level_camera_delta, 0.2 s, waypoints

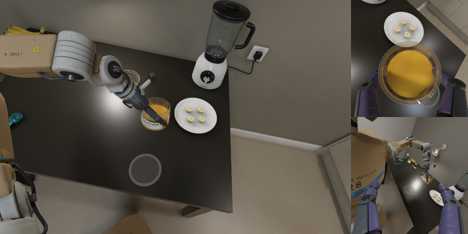R 150 315 -122, -72 19 66, 59 -33 74, 126, tips 0 -74 146, 0 74 147. L -12 485 340, 53 84 12, 53 -22 -82, 88, tips 0 54 146, 0 -51 147. Camera 636, 10 82 56, 99 -12 0

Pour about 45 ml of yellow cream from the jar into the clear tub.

R501500499500500500500 L487496525494483501486t500463495i500554486
